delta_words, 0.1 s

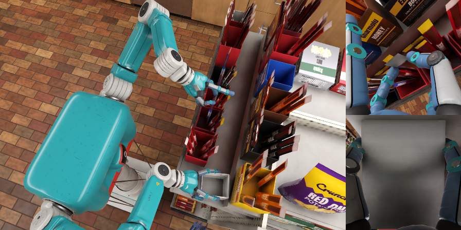R 128 909 102, 86 50 -10, 44 -61 66, 118, tips 0 -66 124, 65 0 124, 0 65 124, -65 0 124. L 136 727 378, 73 65 -23, -31 0 -95, 21, tips 0 15 123, 80 0 121, 0 -19 123, -80 0 121. Camera 974, -1 92 40, 100 1 0

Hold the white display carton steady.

R right 0 tipaway 0 close 15t500513503i478500503m500477503r521500503 L near 1 close 15t500487493i504500497m500519490r496500497
